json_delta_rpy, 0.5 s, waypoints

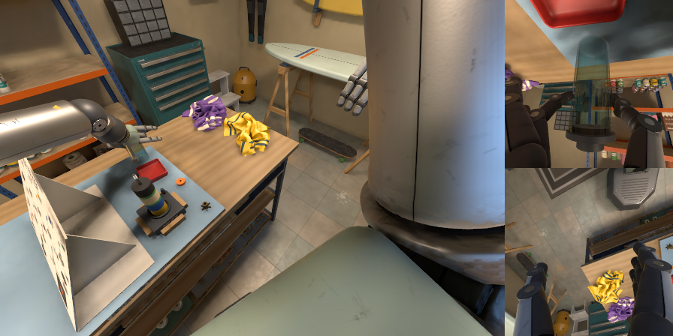R 347 -502 362, 0 0 -100, 0 100 0, 126, tips 0 -75 145, 23 74 147, 0 74 147, -23 74 147. L 829 93 119, 71 0 -70, 1 100 1, 53, tips 0 40 145, 23 -97 134, 0 -31 146, -23 -96 134. Base. Camera 124 -40 579, 57 -33 -75, -50 -87 0

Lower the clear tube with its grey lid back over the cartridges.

{"right": {"position": {"x": -0.1, "y": -0.3, "z": -0.1}}, "left": {"position": {"x": -21.0, "y": -0.2, "z": 56.1}, "rotation": {"roll": -0.5, "pitch": -0.1, "yaw": 0.1}, "grip": 0.30, "thumb": {"thumb_x": 0.0, "thumb_y": -16.7, "thumb_z": -2.8}, "index": {"index_x": 0.0, "index_y": 13.1, "index_z": 8.3}, "middle": {"middle_x": 0.0, "middle_y": 23.7, "middle_z": -6.8}, "ring": {"ring_x": 0.0, "ring_y": 13.1, "ring_z": 8.4}}}
